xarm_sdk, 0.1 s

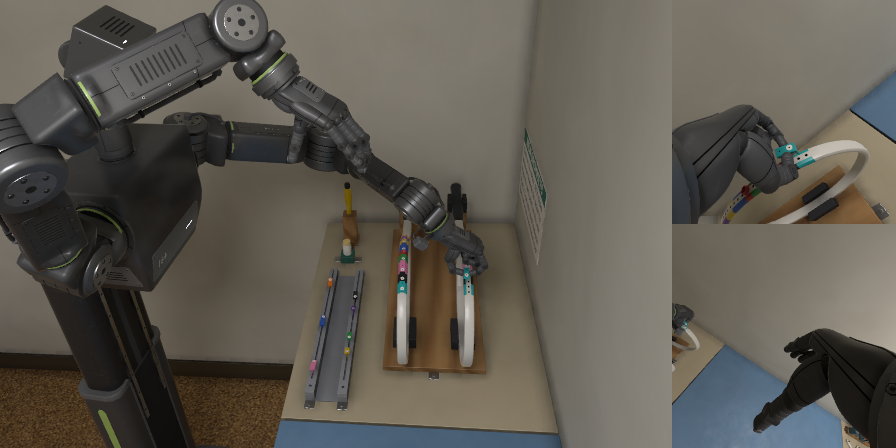R 485 -144 722, 0 0 -100, 100 0 0, 81, tips 13 -10 103, 18 89 104, 3 90 105, -11 90 102, -24 88 86. L 674 159 291, 5 0 -100, -100 -8 -5, 2, tips 15 -28 90, 16 -48 92, 6 -38 53, -9 -35 47, -18 -35 43. Base. Camera 683 -836 1097, -23 80 -56, 97 22 -8
right.set_servo_cartesian([484.5, -144.5, 721.5, -179.9, 0.1, 90.0])
right.set_gripper_position(850)
right.move_thumb(12.5, -10.4, 103.3)
right.move_index(17.8, 89.0, 104.3)
right.move_middle(3.3, 89.6, 105.3)
right.move_ring(-10.6, 89.9, 102.2)
right.move_little(-23.7, 87.8, 85.8)
left.set_servo_cartesian([674.0, 159.0, 291.4, -177.2, -0.3, -85.2])
left.set_gripper_position(24)
left.move_thumb(14.8, -27.9, 90.1)
left.move_index(15.7, -48.0, 91.7)
left.move_middle(5.6, -37.6, 52.7)
left.move_ring(-8.8, -35.3, 47.0)
left.move_little(-18.3, -35.0, 42.8)
base.move(0.0, 0.0, 0.0)

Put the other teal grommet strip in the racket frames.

right.set_servo_cartesian([483.6, -143.8, 721.9, -179.8, 0.0, 90.0])
left.set_servo_cartesian([680.9, 160.0, 280.1, -176.6, 0.3, -85.0])
left.set_gripper_position(0)
left.move_thumb(15.6, -33.4, 87.8)
left.move_index(16.5, -43.6, 89.2)
left.move_middle(5.6, -37.6, 52.6)
left.move_ring(-9.0, -35.5, 46.9)
left.move_little(-18.0, -35.0, 42.6)
base.move(0.1, 0.1, 0.0)
